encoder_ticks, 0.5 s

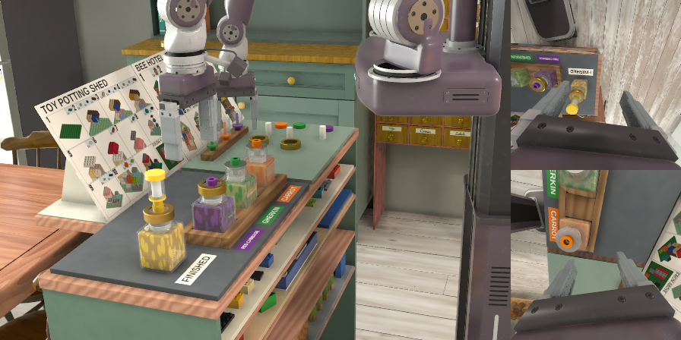R joints -11 42 19 101 1 19 91, 436 -113 1026, 0 1 -100, 99 15 0, 74. L joints 30 25 20 95 0 40 -50, 414 393 1154, 1 0 -100, 34 94 0, 94. Torso joints 907. Base. Camera 120 1490 1534, 16 -92 -36, -99 -15 -4
1922,2524,2263,3192,2064,2260,3085,74,2392,2332,2270,3131,2054,2501,1474,94,907,0,0,2048

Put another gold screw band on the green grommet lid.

2131,2560,2286,3171,2061,2226,2663,74,2392,2332,2270,3132,2053,2501,1475,94,907,0,0,2048
